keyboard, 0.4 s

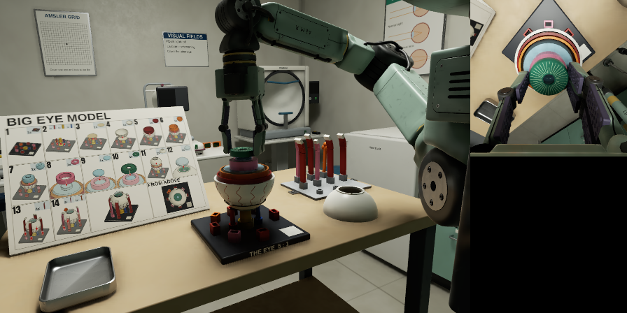R 11 93 580, 0 100 0, 94 0 -35, 53. Base. Camera 282, -1 20 98, 100 4 0

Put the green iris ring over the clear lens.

> f8 w1 x6
